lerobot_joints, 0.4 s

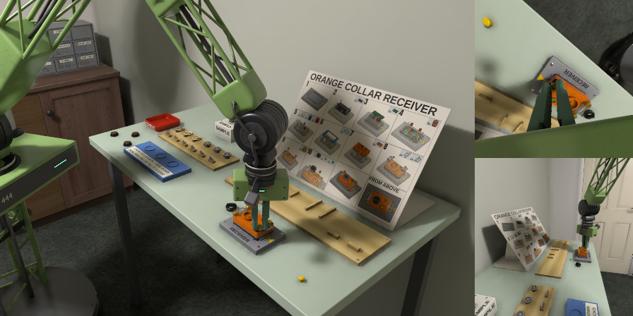R joints 2 43 102 0 36 -112, 867 -28 859, 0 0 -100, -94 -33 0, 10. Torso joints 589. Camera 1069 -729 1410, -30 84 -46, 94 33 -1
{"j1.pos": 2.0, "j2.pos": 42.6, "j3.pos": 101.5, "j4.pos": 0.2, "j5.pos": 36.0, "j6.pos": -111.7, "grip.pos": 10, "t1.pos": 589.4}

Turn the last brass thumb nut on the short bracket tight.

{"j1.pos": 2.0, "j2.pos": 42.5, "j3.pos": 101.6, "j4.pos": 0.3, "j5.pos": 35.9, "j6.pos": -75.3, "grip.pos": 0, "t1.pos": 589.4}
